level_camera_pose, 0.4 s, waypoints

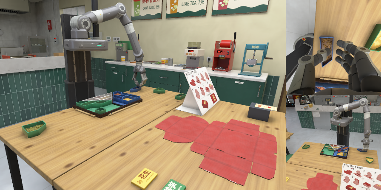R -23 378 1676, 4 100 -2, 91 -5 -42, 16, tips 0 -21 176, 30 18 178, 0 19 178, -30 19 178. Base. Camera 448, 1 28 96, 100 -2 0
R494594669504600498591495458016t500500500i500500500m500500500r500500500 B500500500

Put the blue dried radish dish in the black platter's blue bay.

R494602669504600498591495459016
